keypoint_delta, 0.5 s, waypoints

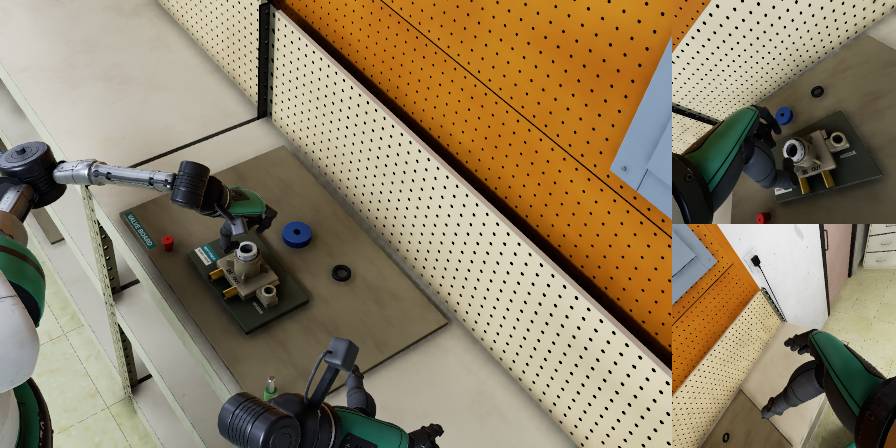R 135 826 471, 29 56 78, 82 28 -51, 96, tips 15 -12 123, 21 106 124, 4 106 125, -13 107 122, -28 104 102. L -66 1133 966, 0 100 -2, -73 -1 -68, 26, tips 16 -19 107, 16 -75 108, 7 -44 74, -10 -40 66, -22 -39 60. Base. Camera 1261, 6 74 67, 100 -8 0

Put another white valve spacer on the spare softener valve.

R501500500500501499500501499 L500500500488500489512500511t503512514i501483515m498488530r500500500l501500499 B500500500
